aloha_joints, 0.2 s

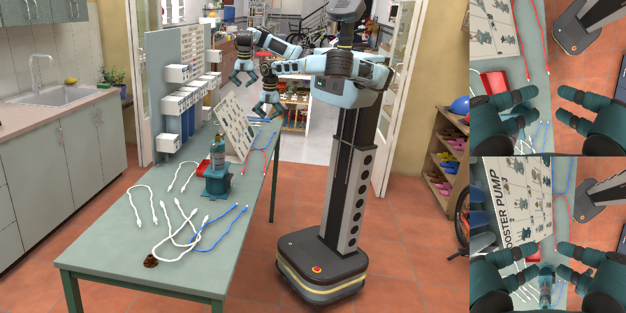R joints 123 48 -109 104 112 -94 -87, 447 -206 359, -3 -4 -100, -76 65 0, 22, tips 19 -19 109, 19 19 109, -19 19 109, -19 -19 109. L joints 107 15 -105 95 108 -77 32, 424 -10 258, -4 -3 -100, -72 70 1, 22, tips 19 19 109, 19 -19 109, -19 -19 109, -19 19 109. Torso joints 793. Base. Camera 1235 1246 722, -42 -81 -40, -89 45 3
[1.864, 0.267, -1.834, 1.664, 1.885, -1.345, 0.552, 0.20, 0.019, 0.019, 0.109, 0.019, -0.019, 0.109, -0.019, -0.019, 0.109, -0.019, 0.019, 0.109, 2.145, 0.836, -1.899, 1.816, 1.960, -1.643, -1.518, 0.19, 0.019, -0.019, 0.109, 0.019, 0.019, 0.109, -0.019, 0.019, 0.109, -0.019, -0.019, 0.109, 0.793, 0.000, 0.000, 0.000]

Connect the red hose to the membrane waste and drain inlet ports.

[1.747, 0.245, -1.939, 1.653, 1.757, -1.209, 0.681, 0.20, 0.019, 0.019, 0.109, 0.019, -0.020, 0.109, -0.019, -0.019, 0.109, -0.019, 0.019, 0.109, 2.144, 0.834, -1.899, 1.813, 1.956, -1.640, -1.520, 0.19, 0.019, -0.019, 0.109, 0.019, 0.019, 0.109, -0.019, 0.020, 0.109, -0.019, -0.019, 0.109, 0.793, 0.000, 0.000, 0.000]
